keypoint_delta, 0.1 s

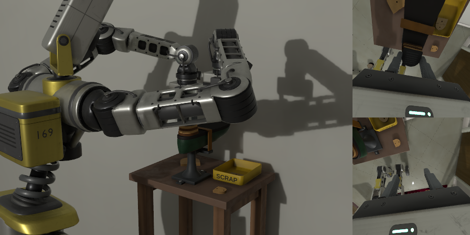R 128 316 1279, 0 100 0, 78 0 -63, 65. L 32 377 1484, 0 100 0, 78 0 -62, 46. Base. Camera 582, 0 24 97, 100 1 0

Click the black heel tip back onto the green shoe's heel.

R501500501500500499500500500 L501503500490500506506500494 B500500500
